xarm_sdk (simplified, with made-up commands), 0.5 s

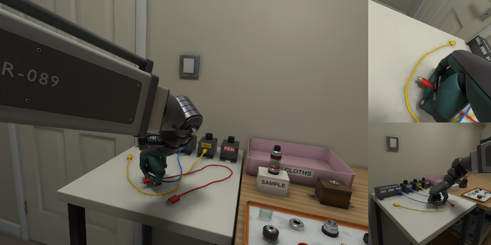R 543 -123 9, -2 -2 -100, 67 74 -3, 0, tips 18 36 103, 19 58 103, 7 34 83, -8 30 75, -17 31 67. Base. Camera 36 -300 302, 96 18 -22, 20 -98 6
arm.set_servo_cartesian([542.7, -122.6, 8.8, -178.3, 0.0, 137.5])
arm.set_gripper_position(0)
arm.move_thumb(17.8, 36.0, 103.5)
arm.move_index(19.3, 57.6, 103.3)
arm.move_middle(6.6, 34.5, 82.8)
arm.move_ring(-8.2, 30.2, 74.9)
arm.move_little(-17.1, 31.0, 66.6)
base.move(0.0, 0.0, 0.0)

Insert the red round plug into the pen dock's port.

arm.set_servo_cartesian([542.8, -122.9, 12.5, -178.3, 0.0, 137.5])
arm.set_gripper_position(5)
arm.move_thumb(18.0, 40.9, 100.5)
arm.move_index(20.0, 52.3, 100.4)
arm.move_middle(6.7, 31.9, 75.2)
arm.move_ring(-8.1, 28.3, 67.9)
arm.move_little(-15.6, 29.4, 60.0)
